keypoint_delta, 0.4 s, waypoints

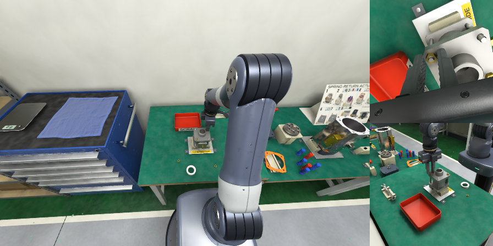R 129 611 481, 0 100 0, -7 0 -100, 19. Base. Head -3 50. Camera 753, 0 77 64, 100 0 0

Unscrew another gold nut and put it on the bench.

R499500500525501489478501510 B500500500 E500500
